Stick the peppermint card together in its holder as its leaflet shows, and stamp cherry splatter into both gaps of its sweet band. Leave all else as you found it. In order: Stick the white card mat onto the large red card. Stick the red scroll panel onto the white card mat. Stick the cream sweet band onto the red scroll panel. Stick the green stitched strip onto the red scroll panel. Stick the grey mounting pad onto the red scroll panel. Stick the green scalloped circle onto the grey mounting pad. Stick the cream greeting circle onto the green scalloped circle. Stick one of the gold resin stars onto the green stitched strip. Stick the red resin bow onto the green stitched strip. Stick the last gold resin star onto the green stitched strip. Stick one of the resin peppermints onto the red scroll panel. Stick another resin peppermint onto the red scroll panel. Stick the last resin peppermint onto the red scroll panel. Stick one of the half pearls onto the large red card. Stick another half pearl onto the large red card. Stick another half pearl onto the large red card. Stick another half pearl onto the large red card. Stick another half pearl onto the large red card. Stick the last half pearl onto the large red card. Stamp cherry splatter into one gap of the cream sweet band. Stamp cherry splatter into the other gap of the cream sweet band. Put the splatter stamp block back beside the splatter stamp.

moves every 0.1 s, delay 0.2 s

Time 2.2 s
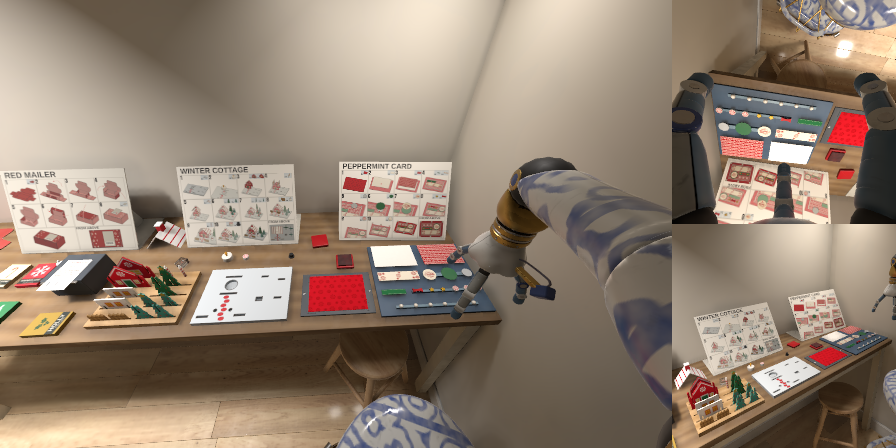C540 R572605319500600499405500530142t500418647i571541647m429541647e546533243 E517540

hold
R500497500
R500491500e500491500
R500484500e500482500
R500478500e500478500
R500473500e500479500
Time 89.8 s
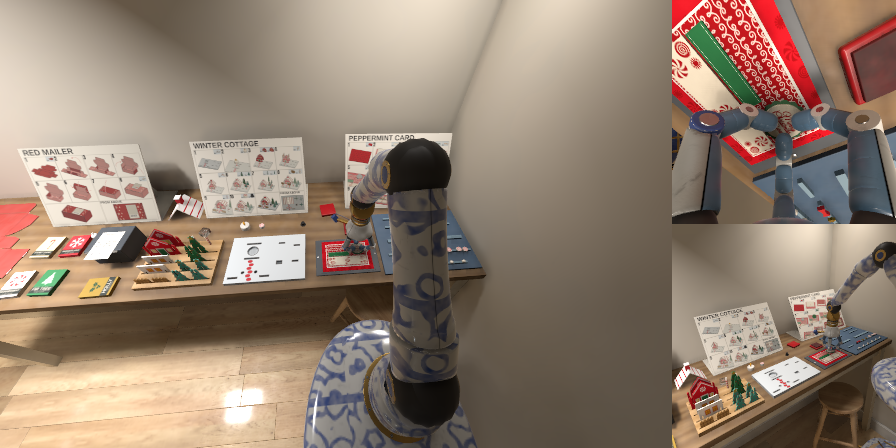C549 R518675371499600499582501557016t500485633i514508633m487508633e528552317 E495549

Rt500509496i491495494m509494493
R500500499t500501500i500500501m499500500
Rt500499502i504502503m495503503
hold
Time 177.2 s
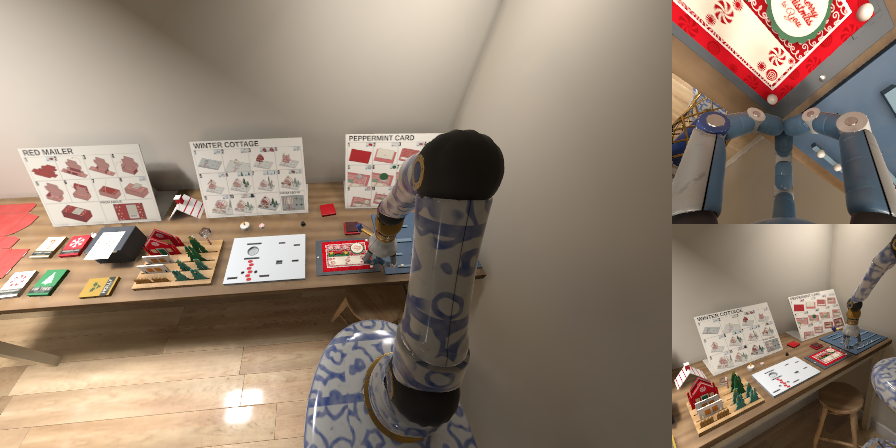C549 R537670353500600501593500536006t500488632i509505631m491505631e535542305 E495549

R551499501501494500500
R551500501501494499500
R551500502501494499500
R550501502501494499500
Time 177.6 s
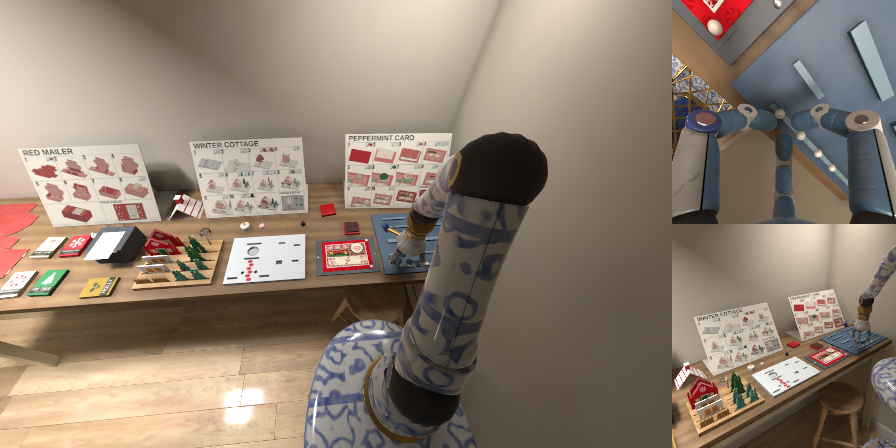C549 R559669353499600503590500544018t500483633i515508633m486508633e546542303 E495549

R548503501501494499500
R543504501501494499500e527509500
R533504501501495500500
R523505500501496500500
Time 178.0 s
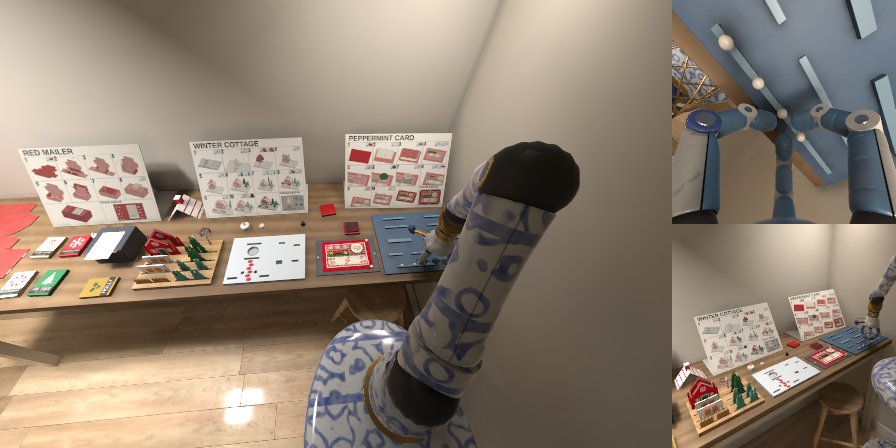C549 R580670354499600504585499552018t500483633i515508633m485508633e557545304 E495549

R511503500
hold
hold
hold
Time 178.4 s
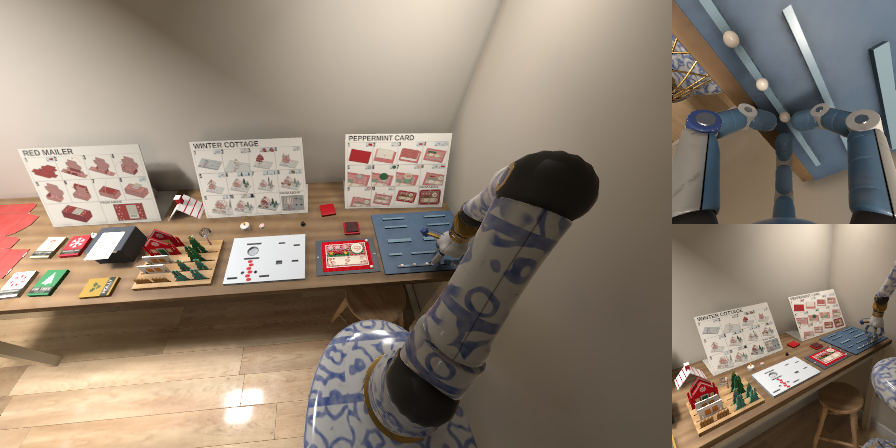C549 R588672354499600505583498556018t500483633i515508633m485508633e565548304 E495549

R501504500
R501509500
R500510500
R500508500t500503500i497499500m503498500
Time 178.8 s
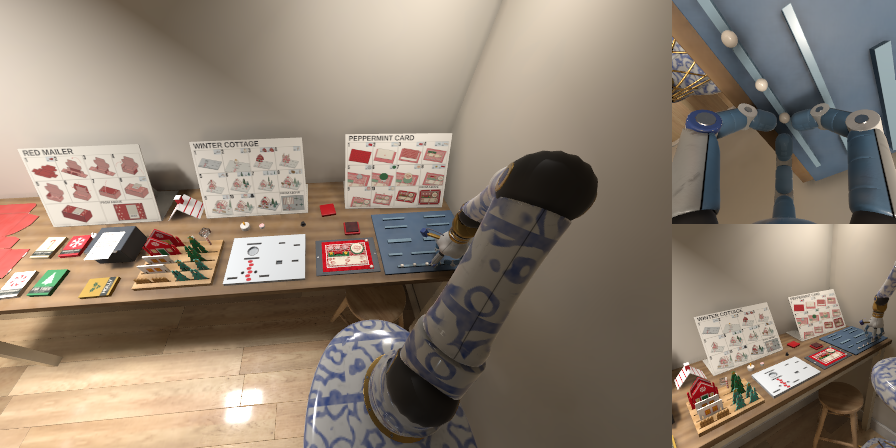C549 R589673355499600505583498556018t500483633i515508633m485508633e565548304 E495549

R500505500t500505500i495498500m505497500
Rt500505500i495498500
R500501500t500505500i495497500m505497500
Rt500505500i495497500m505497500
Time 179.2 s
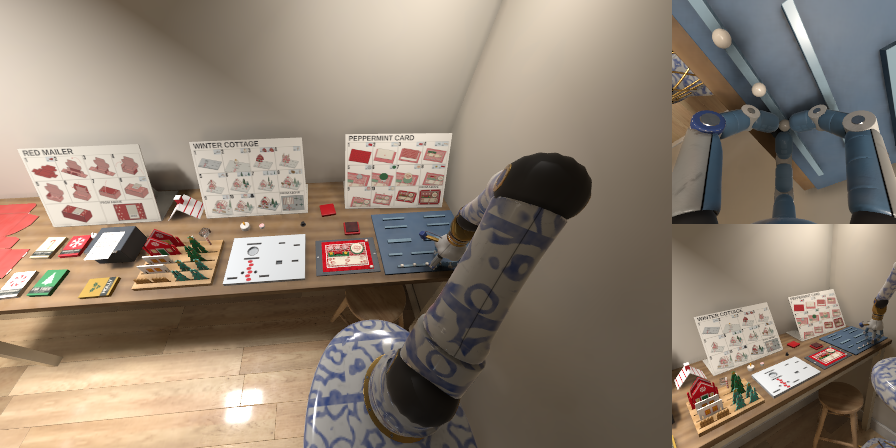C549 R589676355499600505583498556011t500487633i512507633m489507633e566550306 E495549

Rt500505500i499499500m500500499
Rt500501499i497498498m503499498
Rt500503497i495496495m506497495
Ri494496495
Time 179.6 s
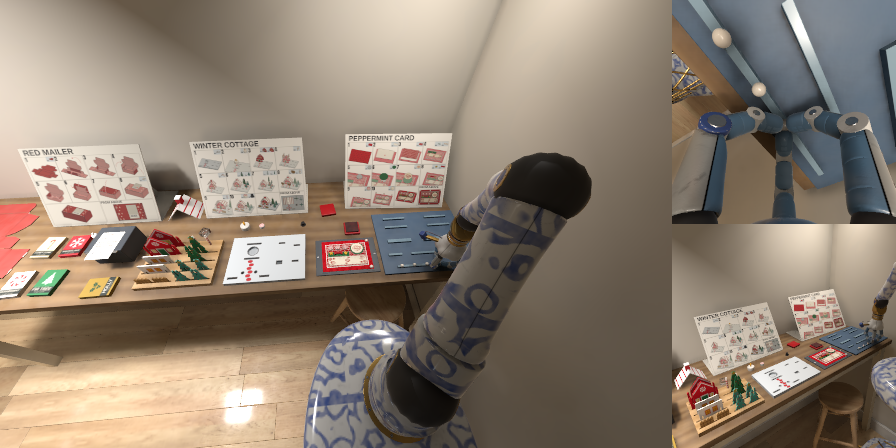C549 R589676355499600505583498556006t500490634i510506634m490506634e566550306 E495549

Rt500503497
Rt500502498i496498497m505498497
R500499500
R499496500
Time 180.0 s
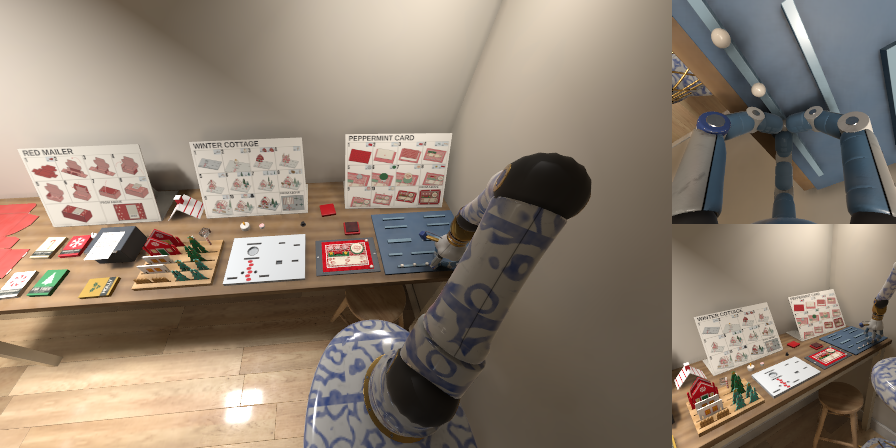C549 R589676355499600505583498556006t500490633i510505633m490506633e566550306 E495549

R497491501
R490487503499500500500
R481485506498501499500
R468488510498501499500
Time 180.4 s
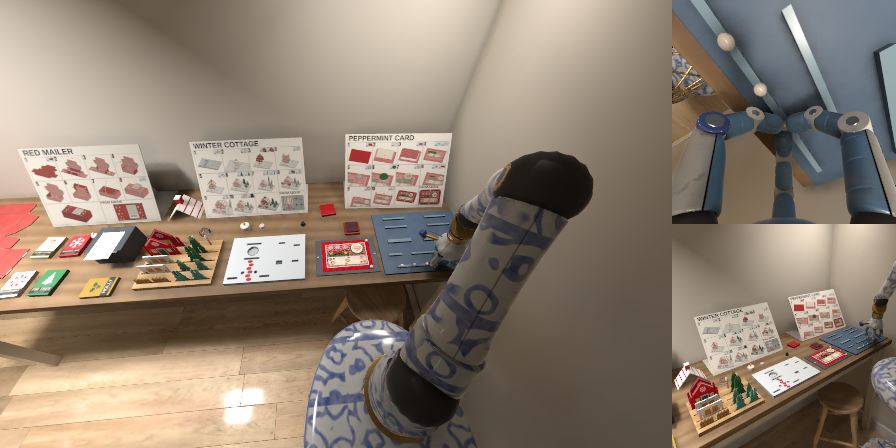C549 R588674355499600505583498556006t500490633i510505633m490506633e565549305 E495549

R458493513497501500500
R453497515497501500500
R451499516497502499500
R450500515497502499500
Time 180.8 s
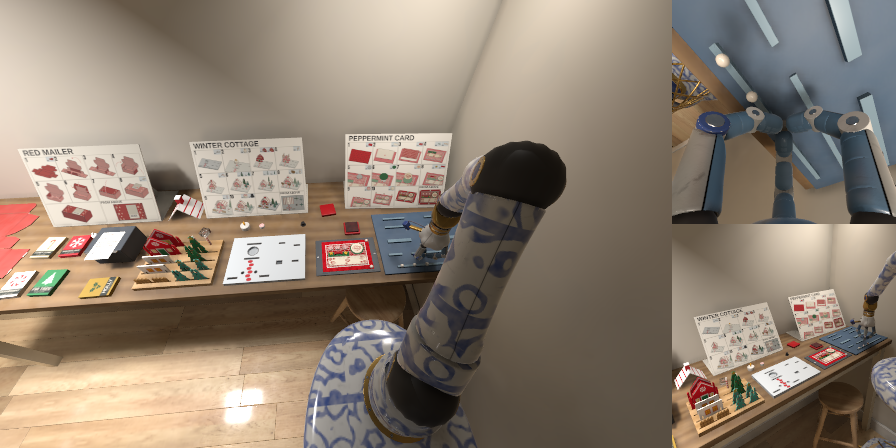C549 R573669359500600501584499555006t500490633i510505633m490506633e556546307 E495549

R450500515497502500500t500503498i494498496m505497497
R451500515497501500500i495498496
R451500515497501500500t500502498m504498497
R451500515497502500500i495498497
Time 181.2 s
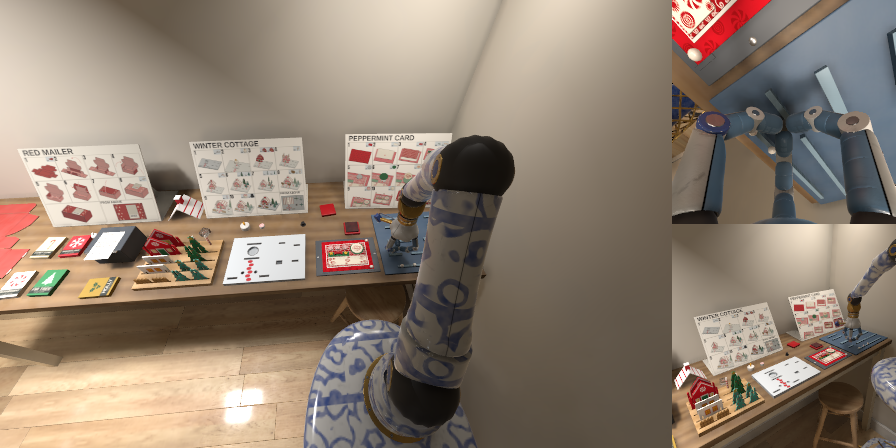C549 R551669366502600496585501552006t500490633i510506633m490506633e545547312 E495549

R451500515497502500500
R451501515498502499500
R451503515498501499500e479514514
R455507514497501499500
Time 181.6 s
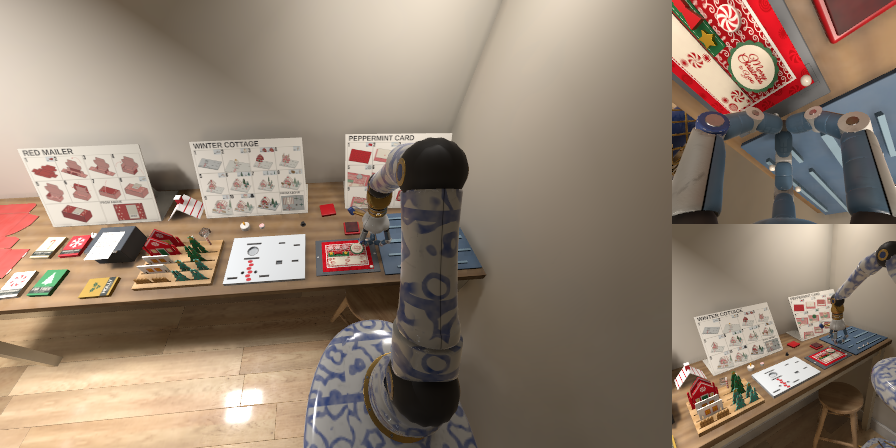C549 R530669372503600491586502550006t500489632i509506633m490505633e534551317 E495549

R460511512497502500500
R470512509498501500500
R481511505499501500500t500503498i494498496m505498497
R492507503m506498497
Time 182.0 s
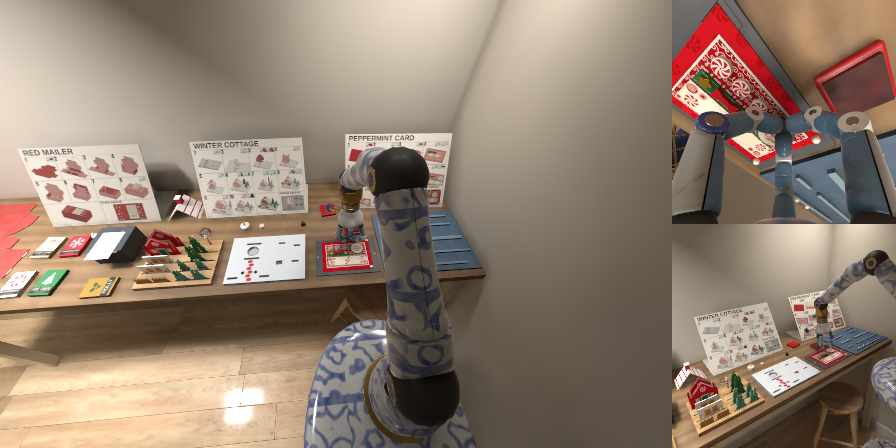C549 R511673378504599487588503548006t500489632i509506633m490505633e525559324 E495549

hold
R500500500
hold
hold
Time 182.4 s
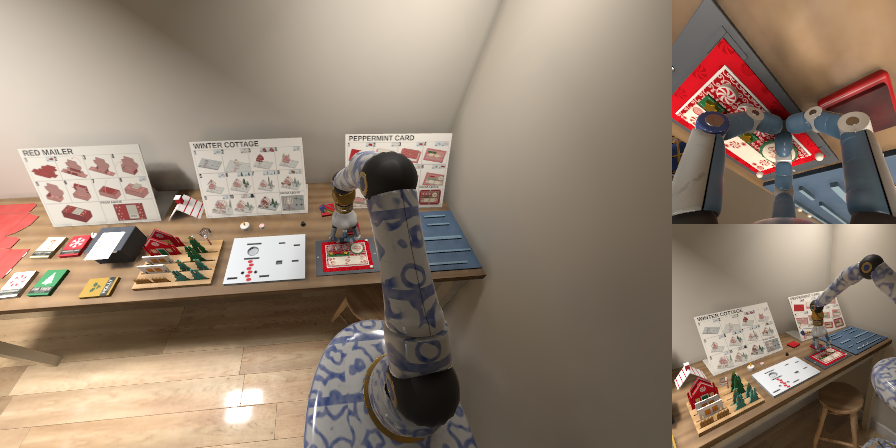C549 R507675379504599486588503547006t500489632i509506633m490506633e522562327 E495549

R501502499
R501505499
R500505500
R500504500
R500503500
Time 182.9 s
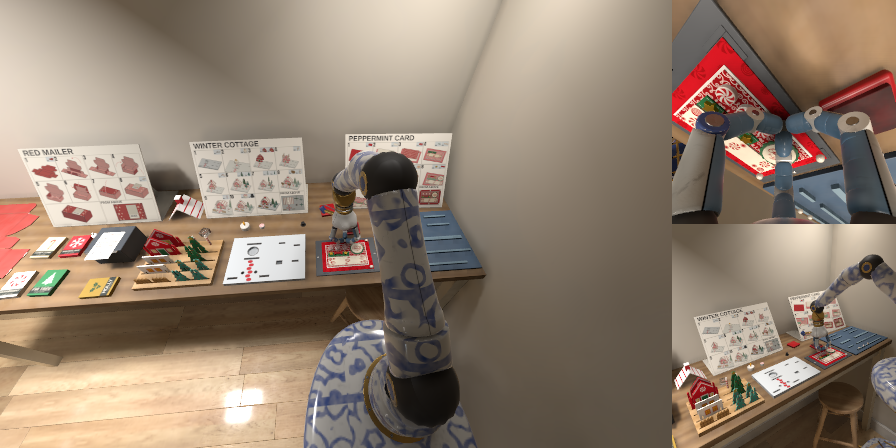C549 R508677379504599486588503547006t500489632i509506633m490505633e522563327 E495549

R500502500i496498497m504498498
Rt500501499i498499499m502499499
Rt500499500i501500500m499500500
Rt500498500i502501500m499501500
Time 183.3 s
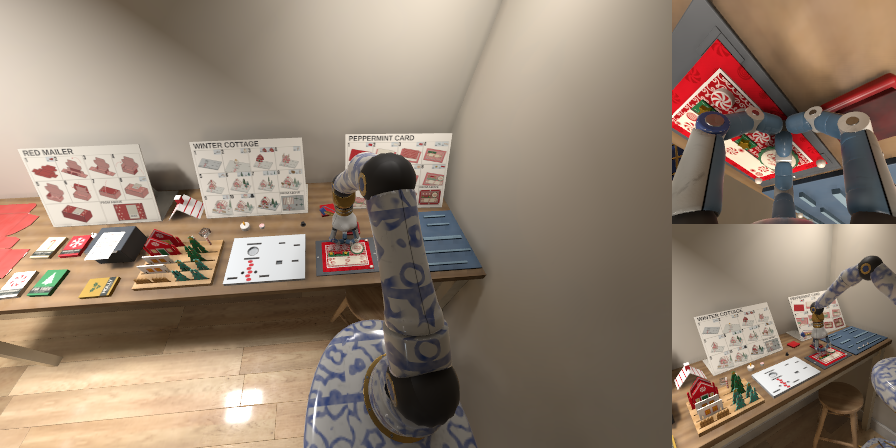C549 R507678379504599486588503547006t500489632i509506633m490505633e522564327 E495549

Rt500498500m498501500
Rt500497500i503502500m497502500
Ri504502501
Rt500498500
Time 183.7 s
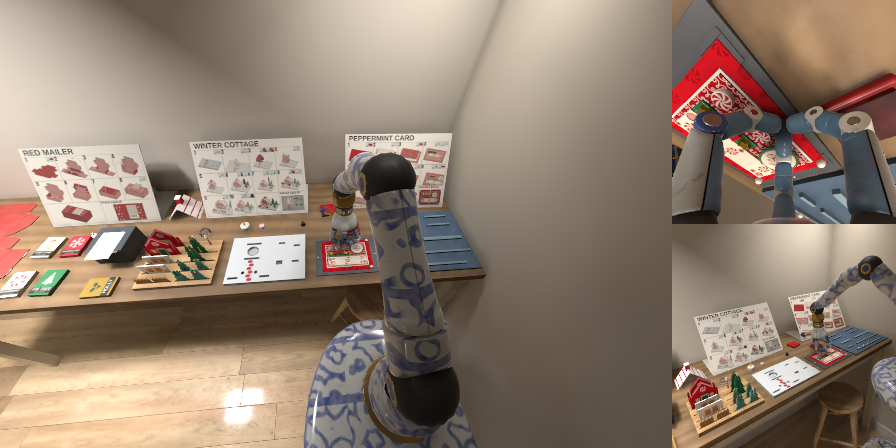C549 R507678379504599486588503547009t500488632i510506633m489506633e522564327 E495549

Ri503502501
R500497500i503502501
R500495500
Ri501500500
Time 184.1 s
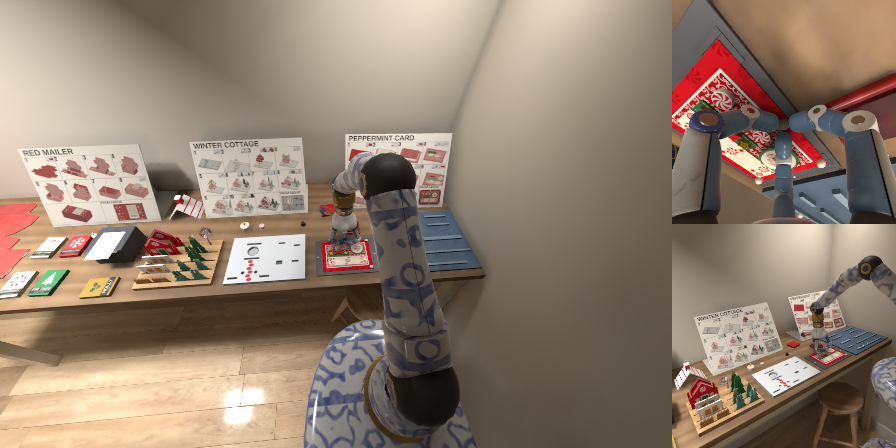C549 R507678379504599486588503547014t500485632i513507633m486507633e522564327 E495549

Ri499499499m500500499
hold
Rm501500499
hold
hold
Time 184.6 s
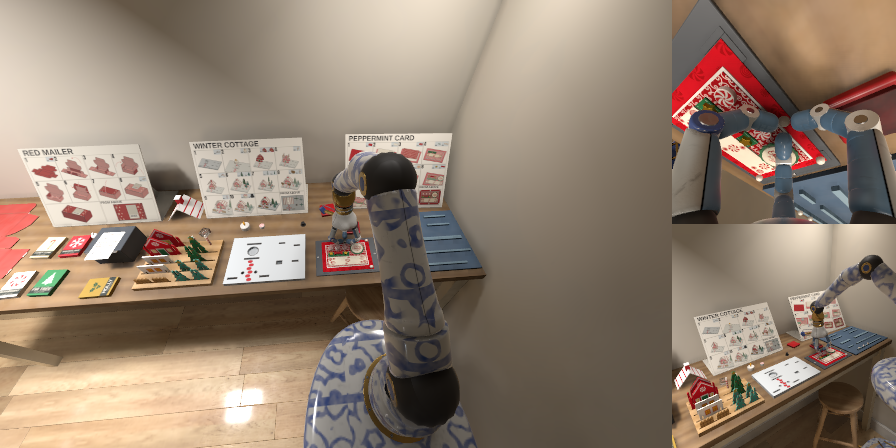C549 R507677379504599486588503547015t500485632i514508633m487507633e522563327 E495549

R501498499507500502500
R501496498514500504500t500502500i497499500m502499500
R500497498511500503500t500505500i496497500m504498500
R499500499i496497500m504498500
R499503501t500505500i495497500m504498500
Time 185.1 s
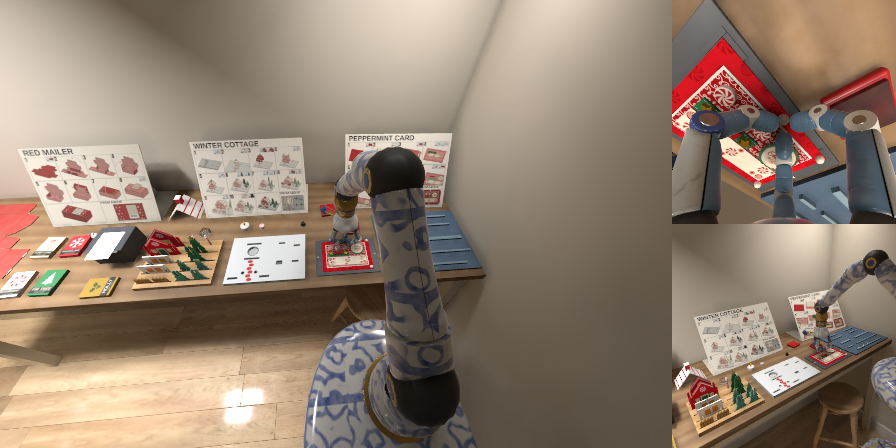C549 R507676379500600499588500548012t500486632i512507633m488507632e523558324 E495549

R500504500t500504500i495498500m504497500
R500505499t500504500i495498500m504497500
R500505500t500504500i496498500m504497500
Rt500504497i494497495m506497496
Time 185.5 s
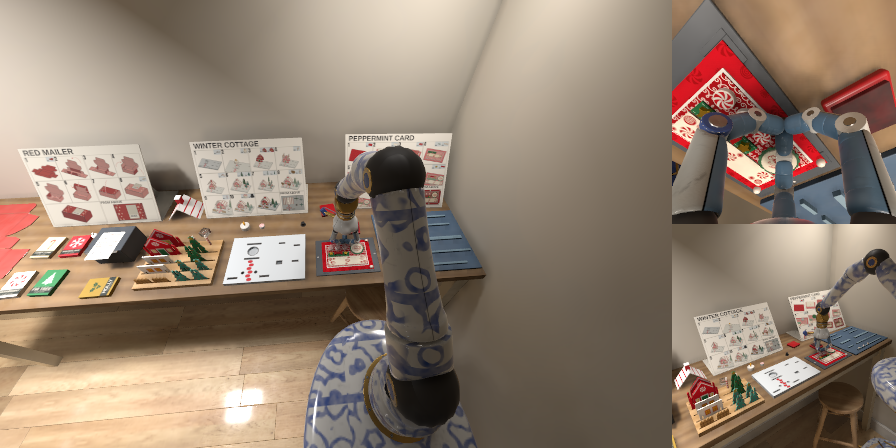C549 R507677379500600500588500548001t500492633i507504633m492504633e523558323 E495549

Rt500511491i485491486m515492487
Rt500517486i477487477m522487478
Rt500517486i477486476m522487477
hold
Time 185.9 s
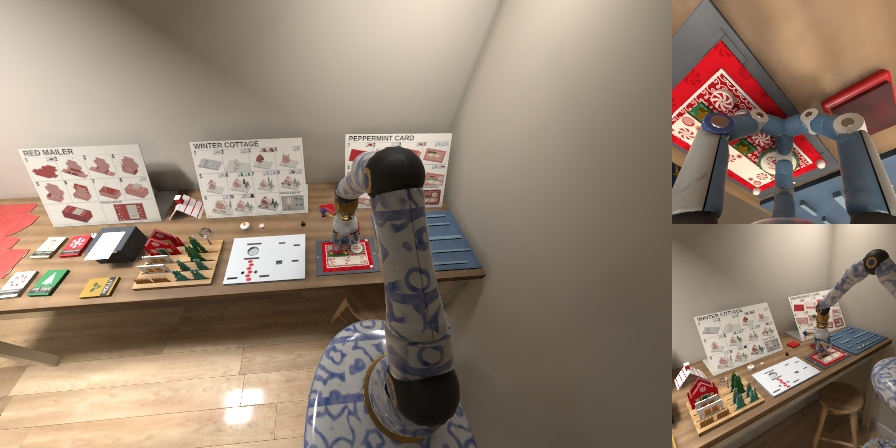C549 R507678379500600500588500548000t500494631i506504631m494504631e523558323 E495549

R500503499i478487477
R500504499
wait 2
R500499499
R500493499t500516487i478487478m521487479
R504485498t500510491i484491485m515491485
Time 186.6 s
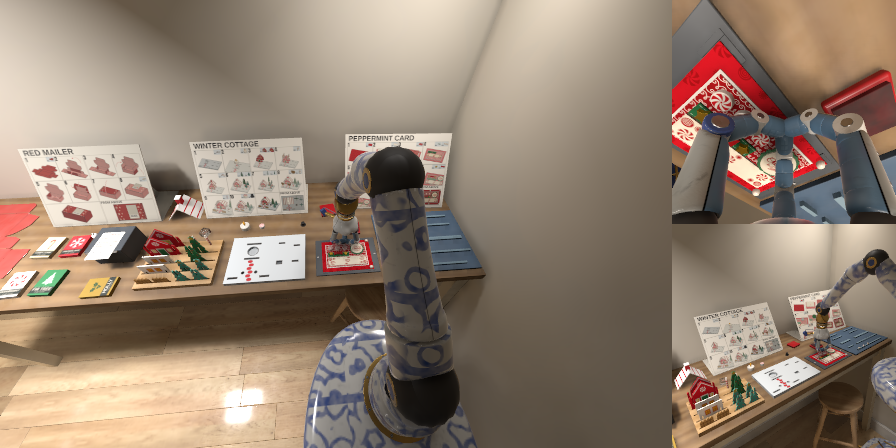C549 R507678379500600500588500548000t500494631i505504631m494504631e523558323 E495549

R510481496500499501500t500498498i498498496m502498496
R524485491501498501500t500490502i508504501m492504501
R539489487501498500500t500490502i509505501m491505501
R547494484m493505502
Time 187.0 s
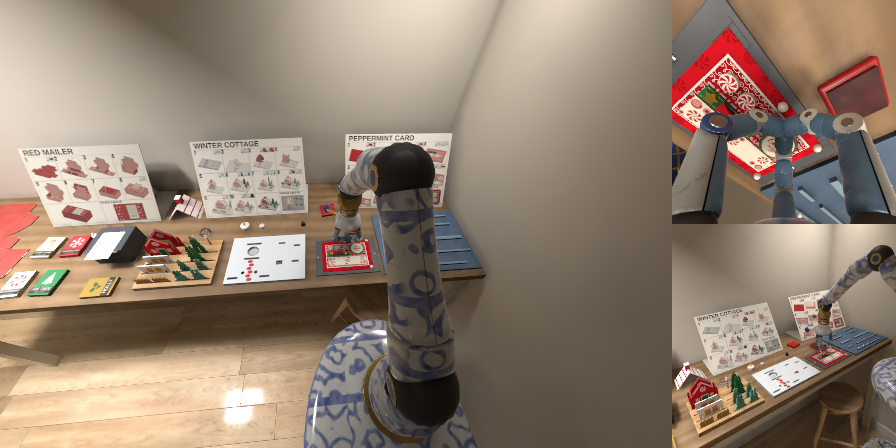C549 R510672377499600500587500549000t500492630i506503631m494503631e525554320 E495549

R550498482500498500500i504503501m496503501
R551499482500498499500
R551499482501498499500
R551500482501498500500
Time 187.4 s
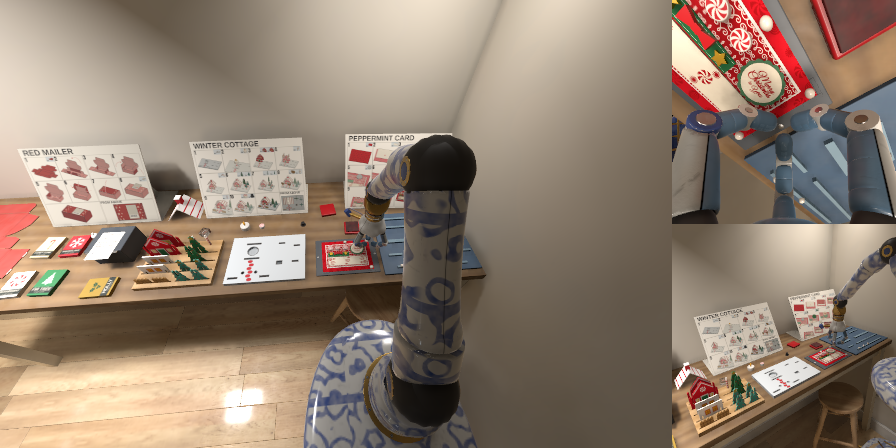C549 R531670370499600502586500551017t500484633i514508632m486508632e534548314 E495549

R551500482500498500500
R551500482500498499500
R550501482501498499500
R548502482e527500489
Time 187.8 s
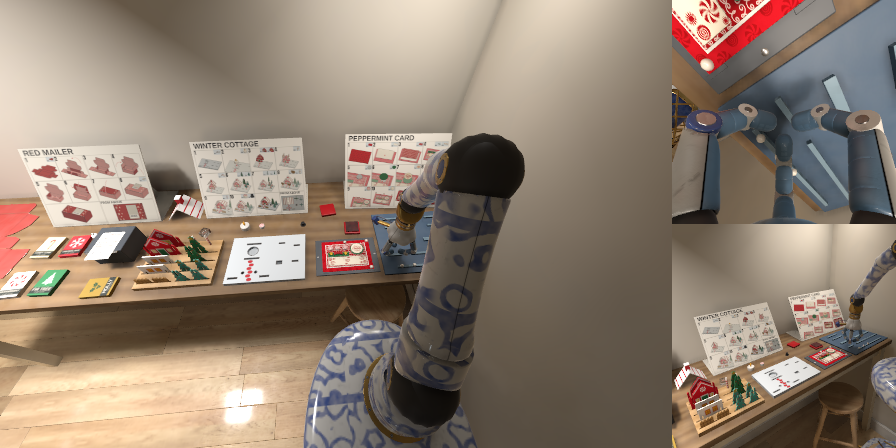C549 R553670362499600503584499554018t500483633i515509632m485509632e545545309 E495549

R544503484500499500500e526502491
R534505488500498500500
R523505492
R512503496
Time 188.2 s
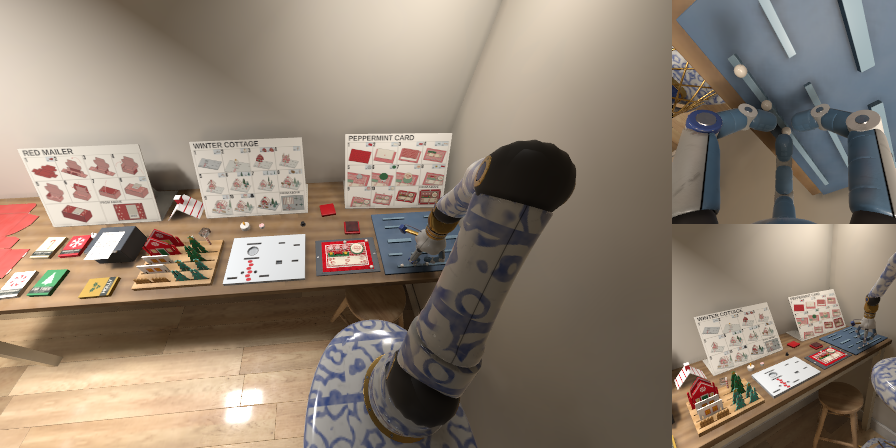C549 R573670355499600504583499556018t500483633i515509632m485509632e556545304 E495549

hold
hold
hold
R500504499
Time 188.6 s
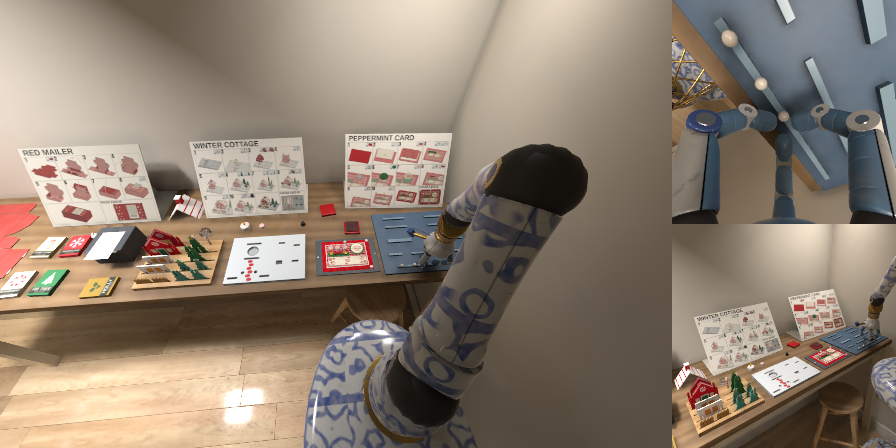C549 R578672354499600504583498556018t500483633i515509632m485509632e560546304 E495549

R500509499
R500510500
R500508500t500503500i498499500m502499500
R500505500t500505500i496497500m504498500
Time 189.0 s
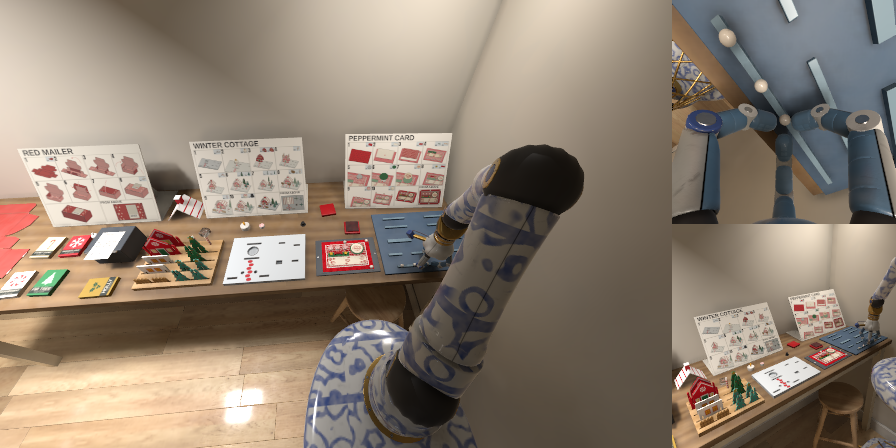C549 R578674354499600504583498556018t500483633i515509632m485509632e560547305 E495549

Rt500505500m504498500
R500501500t500505500i496497500m504497500
R500500500t500504500i496498500m504497500
Rt500505500i498499500m504497500
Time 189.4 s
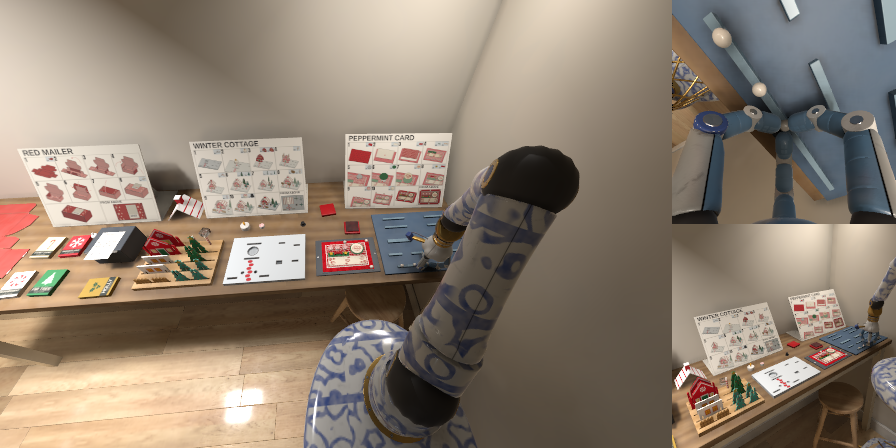C549 R578676354499600504583498556009t500488633i511506633m489507633e561548306 E495549

Rt500501499i498499499m501499499
Rt500502497i495498496m504498496
hold
Rt500502498i496498497
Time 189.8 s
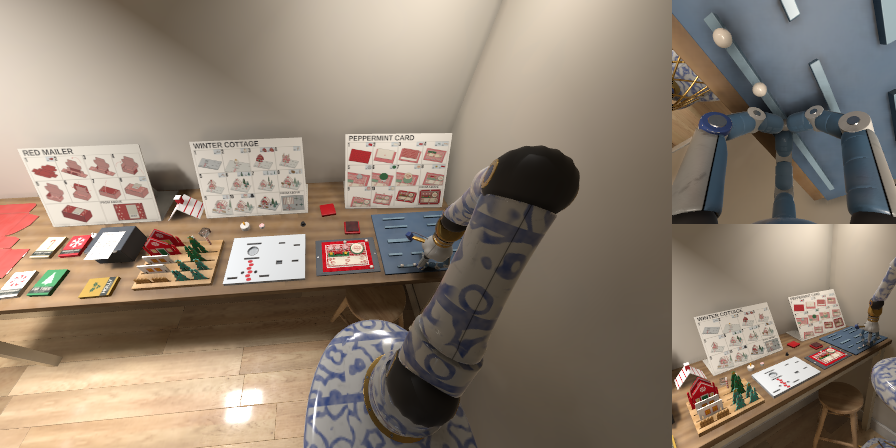C549 R578676354499600504583498556006t500490633i510506634m490506633e561548306 E495549

Rm504499498
R500499500
R499495500
R497491500501499500500
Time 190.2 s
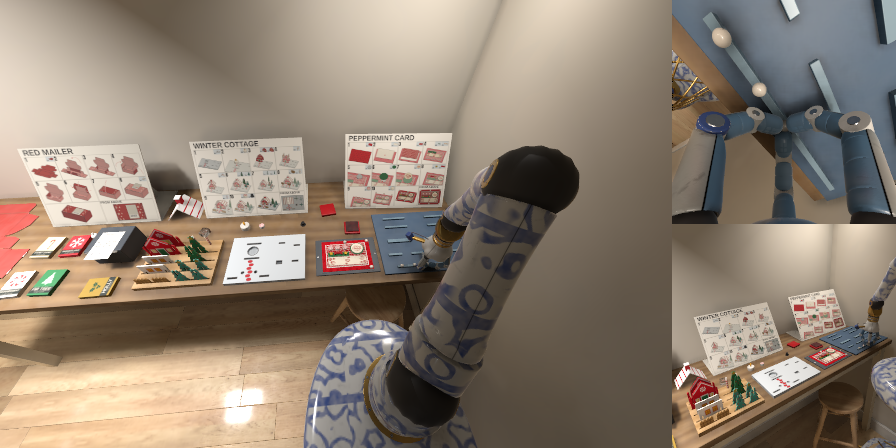C549 R578676354499600504583498556006t500490632i510506633m490506633e561548306 E495549

R489487499500498500500
R478485499499497500500
R464489498499496500500
R454493498499496500500
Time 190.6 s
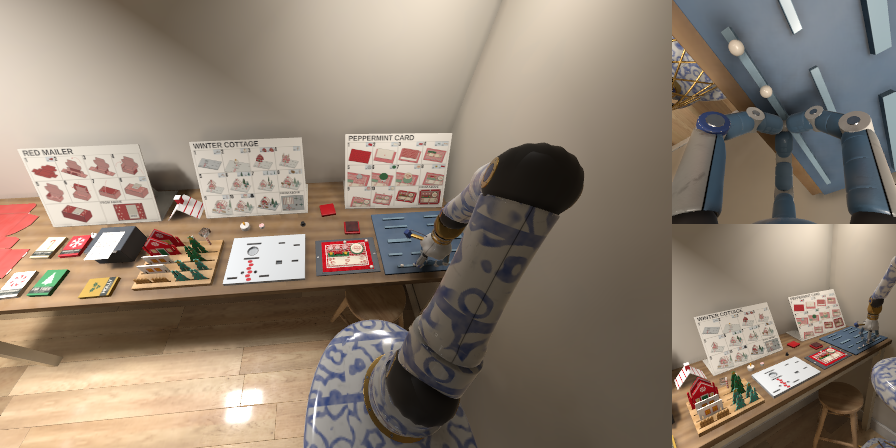C549 R574672353499600505581498558006t500490632i510506633m490506633e559546304 E495549

R448497498499496500500
R446499498499496500500
R447500497499495500500
R447500497499495501500
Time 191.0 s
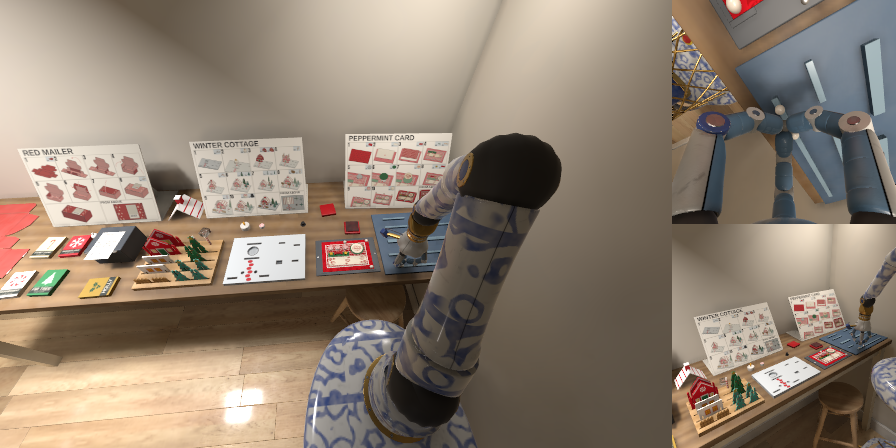C549 R554669352500600504578498563006t500490632i510506633m490506633e549542302 E495549

R446500497499495501500
R447500498499495501500
R447500498499496501500
R447500498499496500500
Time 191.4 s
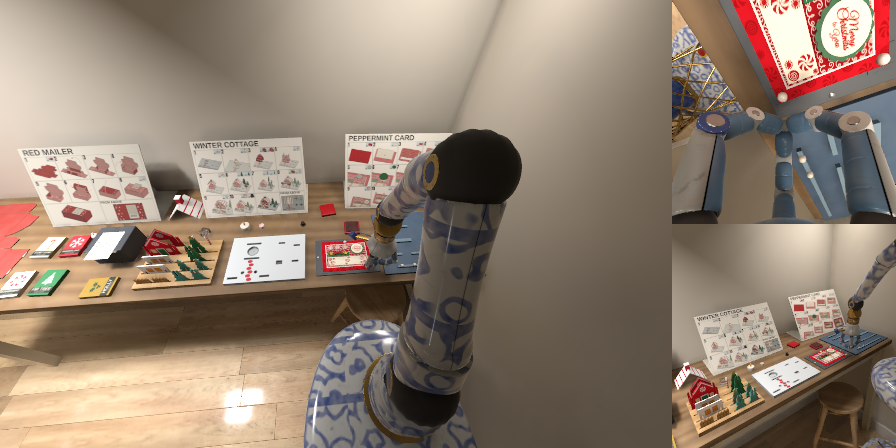C549 R531669351500600502573499569006t500490632i510506633m490506633e538541302 E495549

R447501497499495500500
R448503497499495501500
R451506497500495501500e481508509
R455510497500496500500
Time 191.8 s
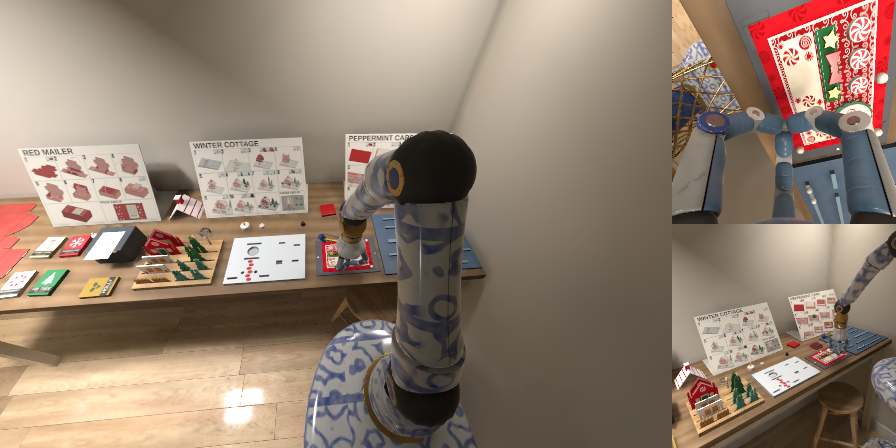C549 R508670350500600501568500573006t500490632i510506633m490506633e527542304 E495549

R467513498499496500500
R479512499499496501500
R491507500
R498502500
